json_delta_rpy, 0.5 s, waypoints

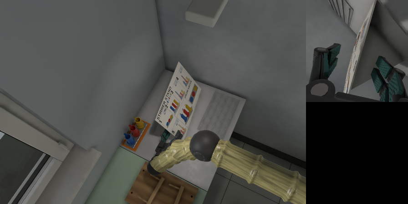R 818 -355 107, 4 -98 -20, 86 13 -49, 80. Base. Camera 528 32 1467, 33 -34 -88, -86 -49 -13

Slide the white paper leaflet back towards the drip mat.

{"arm": {"position": {"x": -1.1, "y": 18.3, "z": 4.0}, "rotation": {"roll": 0.0, "pitch": 0.2, "yaw": 0.0}}}
